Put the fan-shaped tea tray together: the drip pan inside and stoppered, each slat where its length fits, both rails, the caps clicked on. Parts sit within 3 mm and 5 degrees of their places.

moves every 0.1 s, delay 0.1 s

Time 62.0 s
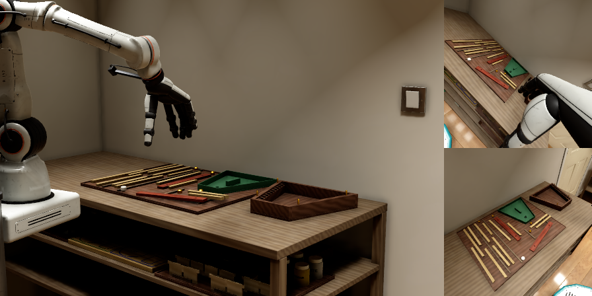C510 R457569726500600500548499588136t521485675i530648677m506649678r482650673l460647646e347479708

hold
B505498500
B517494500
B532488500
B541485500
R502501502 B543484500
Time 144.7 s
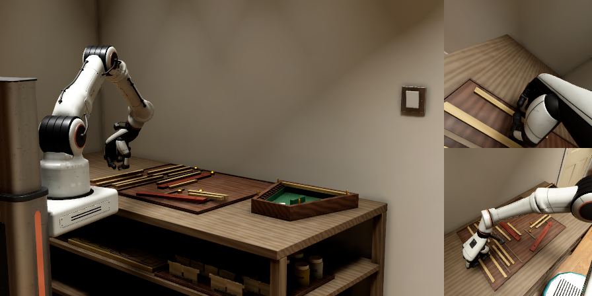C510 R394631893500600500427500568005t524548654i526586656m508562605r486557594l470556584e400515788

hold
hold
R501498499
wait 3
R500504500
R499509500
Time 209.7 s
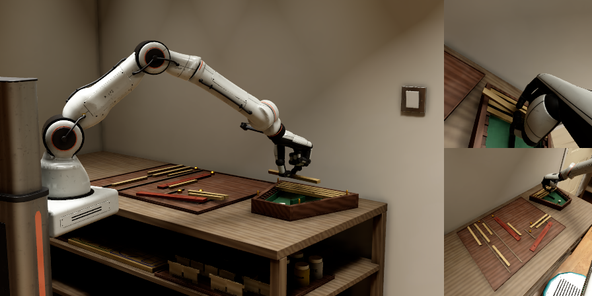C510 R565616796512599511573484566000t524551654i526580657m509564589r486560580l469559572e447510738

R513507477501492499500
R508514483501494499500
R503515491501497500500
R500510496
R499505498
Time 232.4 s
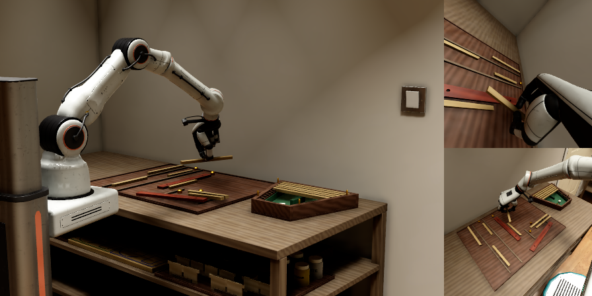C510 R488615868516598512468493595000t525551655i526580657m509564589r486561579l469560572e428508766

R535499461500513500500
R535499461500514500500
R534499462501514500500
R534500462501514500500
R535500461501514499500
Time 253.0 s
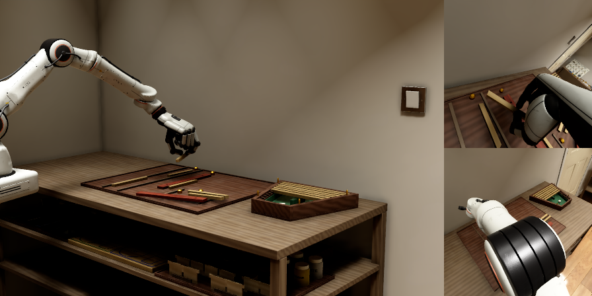C510 R463616891508599507598494480000t525552655i526581657m509564589r486561579l469560572e352509829

R518499470500486499500
R517498472500486498500
R515498476500488498500
R512499480501491499500
R510499484501493499500
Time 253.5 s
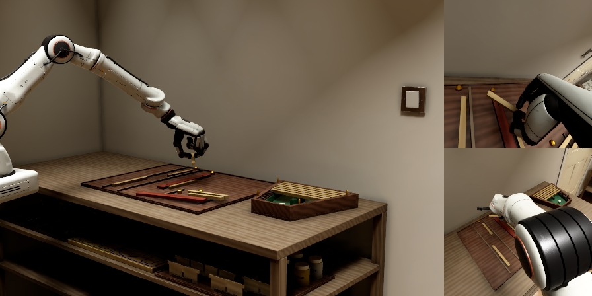C510 R473616875509599509599491508000t525552655i526581657m509564589r486561579l469560572e356506818

R508499486500494499500
R506499488500495499500
R505499489501496499500
R505499490501496500500
R504498492500496500500
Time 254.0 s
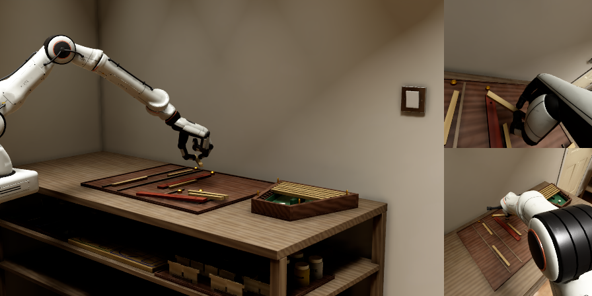C510 R478616869509599510598489518000t525552655i526581657m509564589r486561579l469560572e359506813

R504498492500497499500
R503499493501497499500
R503499493501497500500
R503499493500497500500
R503498493500497499500
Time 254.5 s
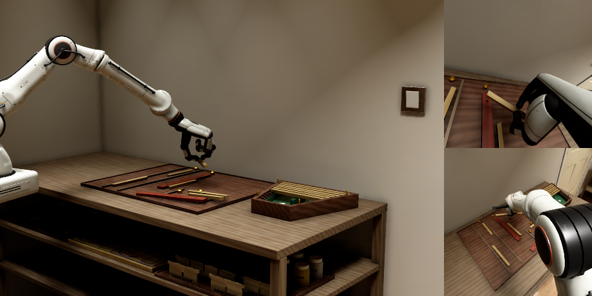C510 R480616865509599511596489525000t525552655i526581657m509564589r486561579l469560572e360506811

R503498494500497499500
R503498493500497500500
R503499493500497500500
R503499493501497499500
R503499493501497499500
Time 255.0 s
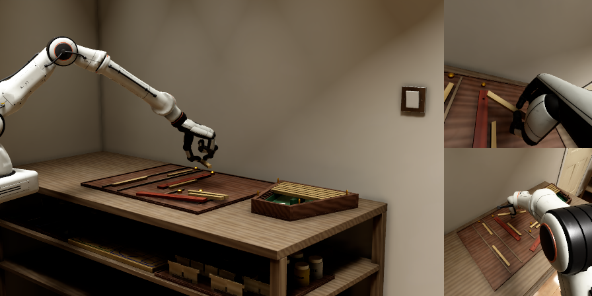C510 R483616861509599511594488531000t525552655i526581657m509564589r486561579l469560572e362507808

R503498492500497500500
R504498492500496500500
R504498492500496500500
R504499491501496499500t500506497i501495498
R504499490501496499500
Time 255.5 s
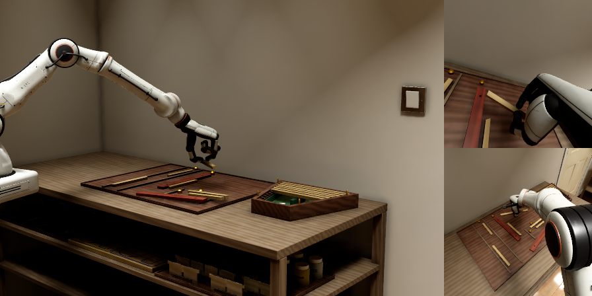C510 R485616857508599512592488537000t525552655i526581657m509564589r486561579l469560572e364508806

R505499489500495499500
R507498489501494499500
R508498486501494499500
R509498484501493499500
R510499482501491499500
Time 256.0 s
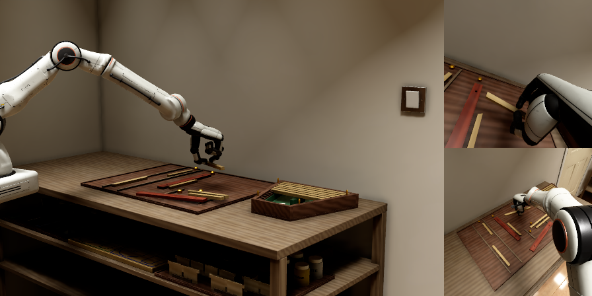C510 R489616852509599514588486546000t524552655i526581657m509564589r486561579l469560572e367511802

R512499479501490499500
R514499476501489499500
R515498474501488499500
R516499474501488499500
R515499475502488499500
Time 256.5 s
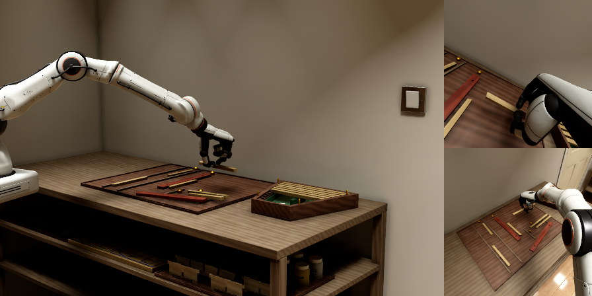C510 R497616839507598516575484564000t524552655i526581657m509564589r486561579l469560572e375519795

R514499478502489500500
R511499482501492500500
R507499487501495499500
R503498493501497499500
R500498497
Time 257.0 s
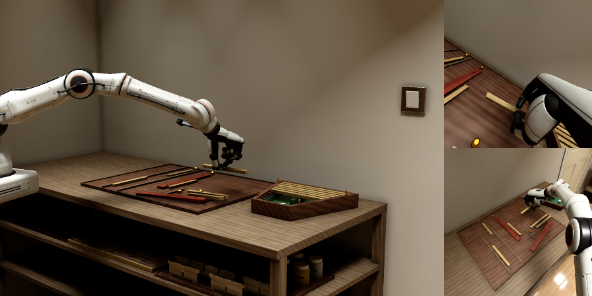C510 R504616829506598519564482575000t524552655i526581657m509564589r486561579l469560572e383533788

hold
hold
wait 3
R498498501
hold
hold
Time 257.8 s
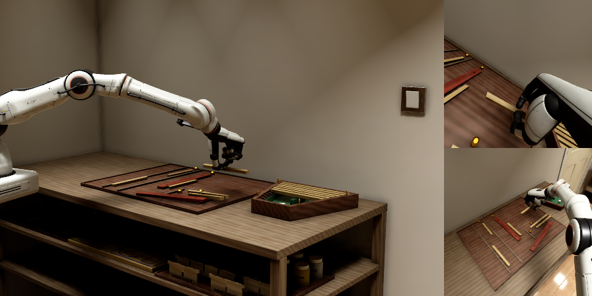C510 R504616829506598519563482575000t524552655i526581657m509564589r486561579l469560572e383534787

R499499499
hold
B499497500
B497489500
B495478500
B493467500
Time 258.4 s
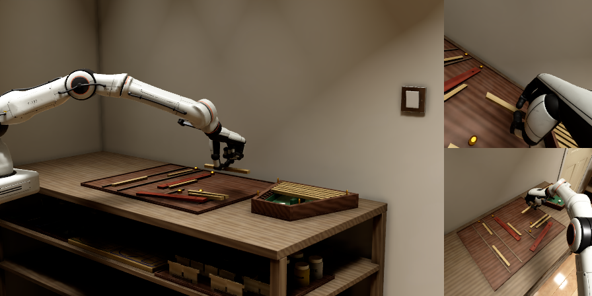C510 R506616827506598519563482575000t524552655i526581657m509564589r486561579l469560572e384534786

B491457500
B488449500
B487442500
B486439500
B486437500
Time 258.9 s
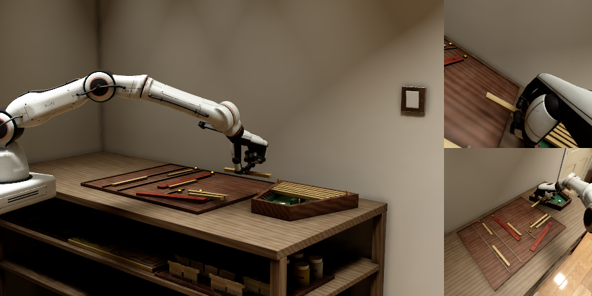C510 R526616809506598519563481575000t524552655i526581657m509564589r486561579l469560572e403534770

B485437501
B486439501
B487444500
B489450499
B490458500
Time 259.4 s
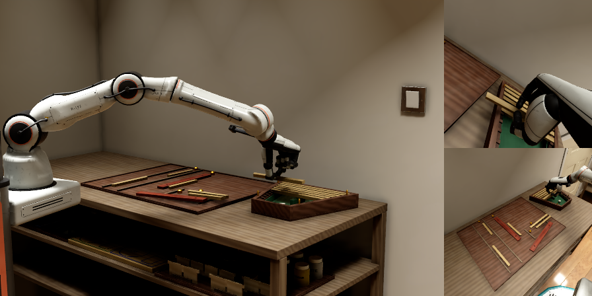C510 R550616789506598519563482575000t524552655i526581657m509564589r486561579l469560572e428534747

B493468500
B495479500
B498491500
R498499500499500500500
hold
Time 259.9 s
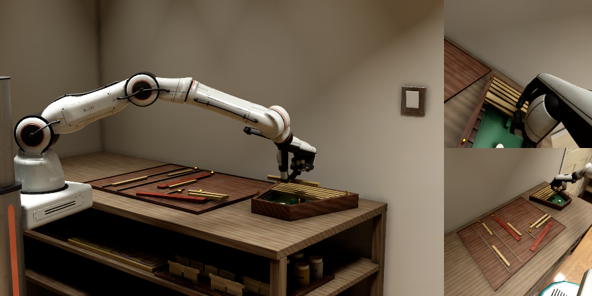C510 R561616779505598519563482575000t524552655i526581657m509564589r486561579l469560572e440534737

R499499500
hold
hold
hold
hold
R501501499500502501500
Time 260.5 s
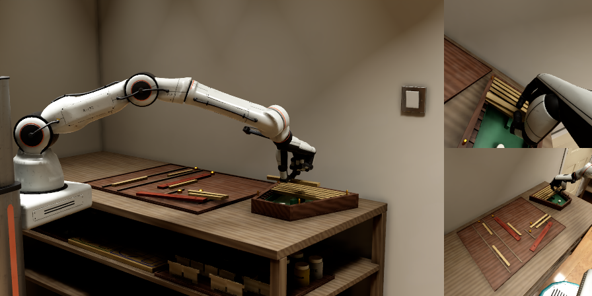C510 R561616779505598519563482575000t524552655i526581657m509564589r486561579l469560572e440534737

R503505498501504501500
R503511498501503501500
R502513498500502501500
R500511499
R499507500
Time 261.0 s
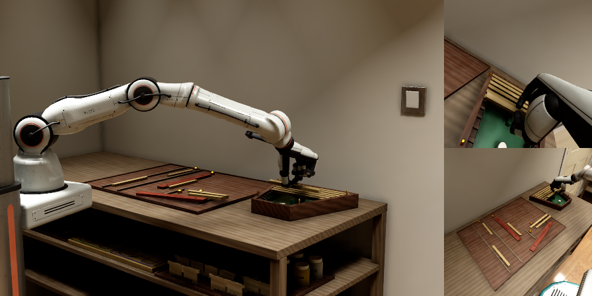C510 R562620778504598519567483572000t524552655i526581657m509564589r486561579l469560572e441538737

hold
hold
hold
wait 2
R499502500
R498505500501500500500
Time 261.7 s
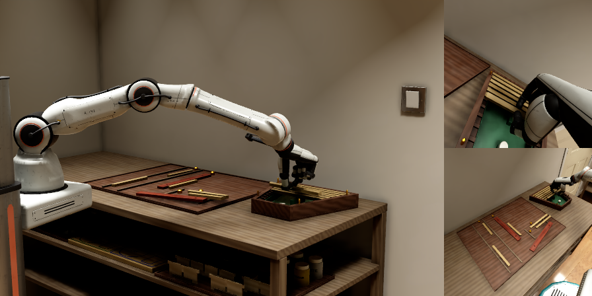C510 R563622779504598519567483572000t524552655i526581657m509564589r486561579l469560572e442539737

R498509500
R498510499
R499507500
R499503500
hold
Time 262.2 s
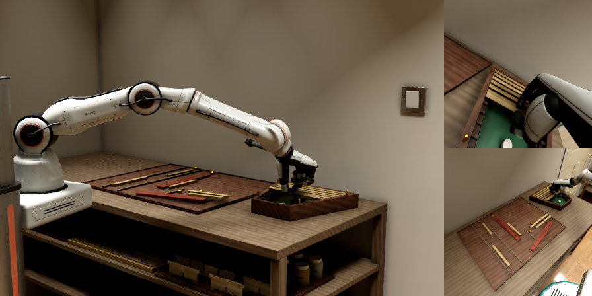C510 R562627779504598520567483572000t524552655i526581657m509564589r486561579l469560572e442541737

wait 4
R499499500
R499500500
hold
R498501499
hold
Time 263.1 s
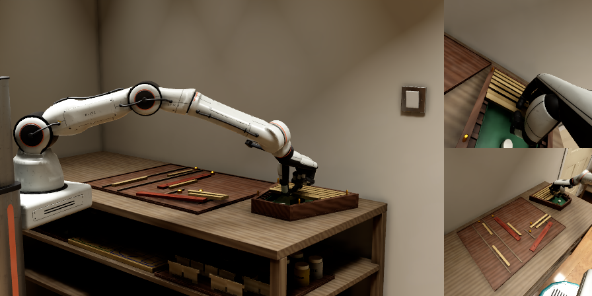C510 R562628779504598520567483572000t524552655i526581657m509564589r486561579l469560572e443541737

hold
R499500500
hold
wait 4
R498500499500501500500
R498500499500502500500
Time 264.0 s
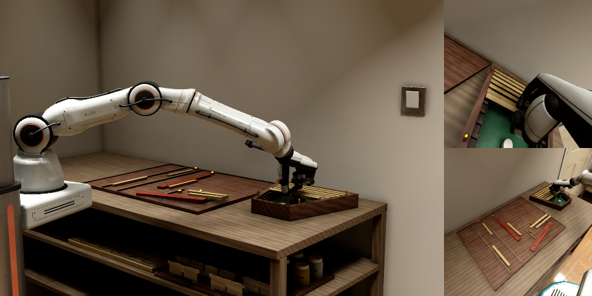C510 R562628779504598520567483572000t524552655i526581657m509564589r486561579l469560572e443541737

R498499498
R497500498
R497500498
Rt502506497
R498498498
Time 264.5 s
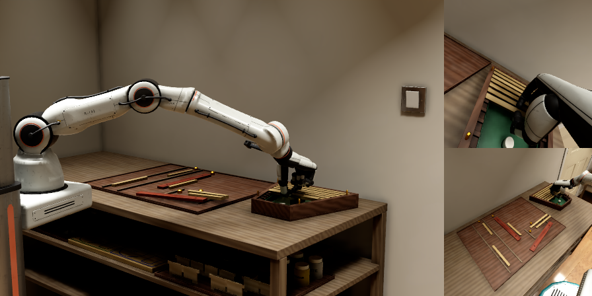C510 R562628778504598520568483571000t524552655i526581657m509564589r486561579l469560572e442539737

R498499499
R498500499
R499500500
R499500500
R499500500
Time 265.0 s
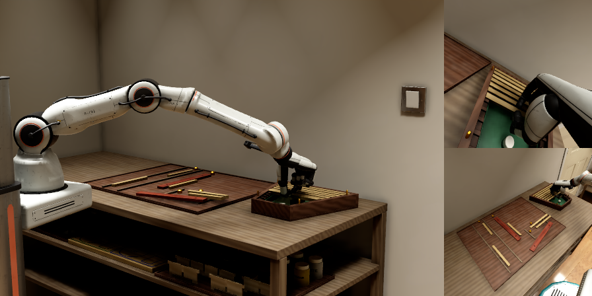C510 R562629778504598520568483571000t524552655i526581657m509564589r486561579l469560572e442539737

R499500500
R499500500
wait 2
Rt501503499i500497499
Rt500499500i500499500
Ri500501500
Rt500498500i500502500
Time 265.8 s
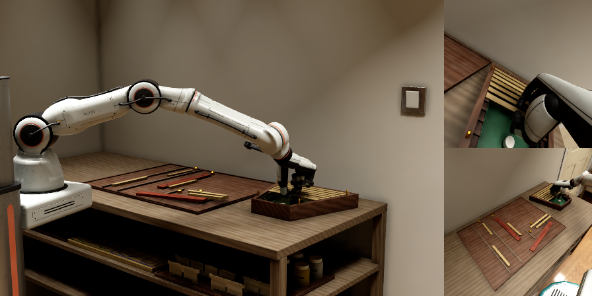C510 R562629778504598520568483571000t524552655i526581658m509564589r486561579l469560572e442540737

Rt500497500i500503500
Rt500497500i499504500
R499498500i499505501
Ri499505501
hold
